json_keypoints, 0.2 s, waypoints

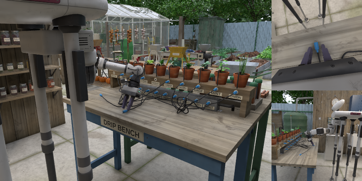R 539 36 30, -49 0 -87, -1 100 1, 31. Base. Camera -272 -782 438, 71 65 -26, 67 -74 -1
{"arm": {"points": [598.6, 35.4, 133.9, 539.6, 10.1, 29.3, 538.9, 61.3, 29.8]}, "base": [0.0, 0.0, 0.000]}

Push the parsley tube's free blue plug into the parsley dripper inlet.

{"arm": {"points": [593.6, 35.3, 120.3, 534.3, 25.3, 16.0, 534.0, 45.5, 16.2]}, "base": [-0.1, 0.0, 0.000]}
